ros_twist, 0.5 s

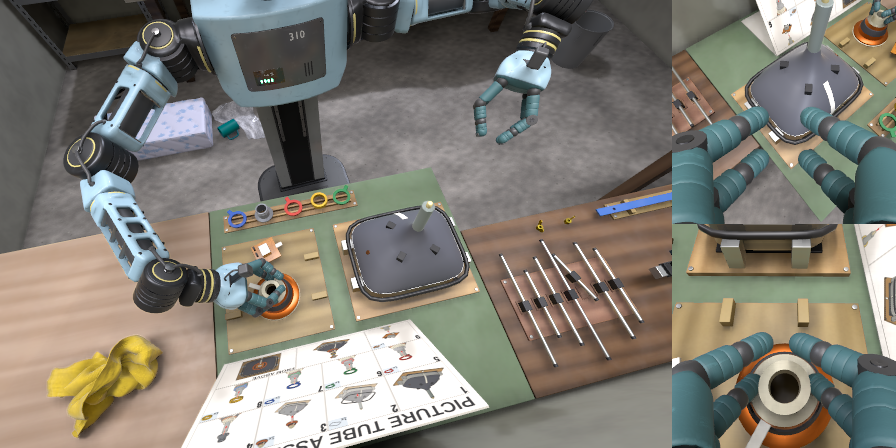R 572 -144 84, 3 71 -70, 100 -4 0, 10, tips 19 -15 128, 19 11 127, -19 25 131, -19 -25 131. L 463 330 284, 52 -49 -70, -69 -73 0, 22, tips 19 19 131, 19 -19 131, -19 -19 131, -19 19 131. Base. Camera 769 -53 723, -42 11 -90, 27 96 -2

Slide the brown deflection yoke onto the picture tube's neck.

right_twist: {linear: {x: 0.001, y: 0.000, z: 0.083}, angular: {x: 0.00, y: 0.00, z: -0.17}}
right_gripper: {position: 0.007}
right_thumb: {thumb_x: 0.000, thumb_y: 0.000, thumb_z: 0.000}
right_index: {index_x: 0.000, index_y: 0.000, index_z: 0.000}
right_middle: {middle_x: 0.000, middle_y: 0.000, middle_z: 0.000}
right_ring: {ring_x: 0.000, ring_y: 0.000, ring_z: 0.000}
left_twist: {linear: {x: 0.001, y: 0.000, z: 0.000}, angular: {x: 0.00, y: 0.00, z: 0.00}}
left_gripper: {position: 0.022}
left_thumb: {thumb_x: 0.000, thumb_y: 0.000, thumb_z: 0.000}
left_index: {index_x: 0.000, index_y: 0.000, index_z: 0.000}
left_middle: {middle_x: 0.000, middle_y: 0.000, middle_z: 0.000}
left_ring: {ring_x: 0.000, ring_y: 0.000, ring_z: 0.000}
cmd_vel: {linear: {x: 0.000, y: 0.000}, angular: {z: 0.000}}
